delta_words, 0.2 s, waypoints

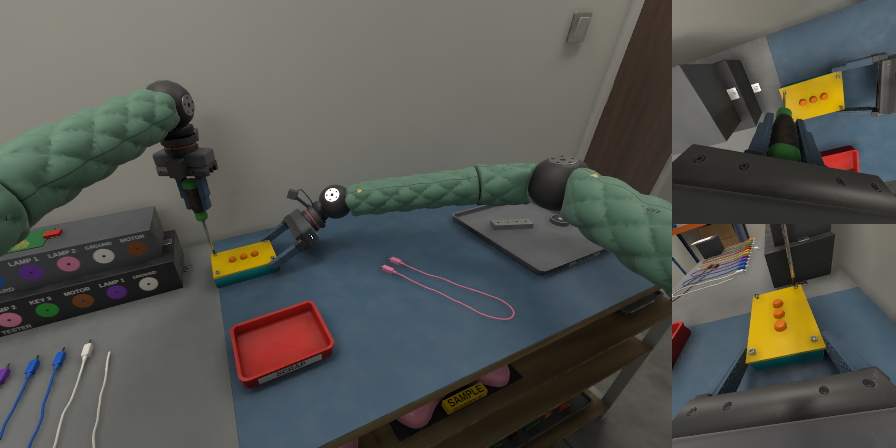R -184 454 645, -81 47 -35, -39 0 92, 100. L -321 302 623, 0 100 0, 99 0 -12, 29. Base. Camera 487, -2 51 86, 100 4 0

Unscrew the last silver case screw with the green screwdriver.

R down 1 tipaway 0 close 12 L left 3 away 1 cw 27 close 19 B500500500
